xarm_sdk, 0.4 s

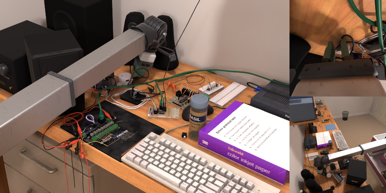R 66 -1199 789, 26 16 -95, -76 64 -10, 20. Camera -924 -2 1661, 53 -66 -53, -78 -63 1
arm.set_servo_cartesian([65.7, -1198.9, 789.4, -173.8, 16.7, -128.5])
arm.set_gripper_position(177)

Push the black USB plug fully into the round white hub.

arm.set_servo_cartesian([76.2, -1195.6, 788.4, -173.4, 22.0, -128.1])
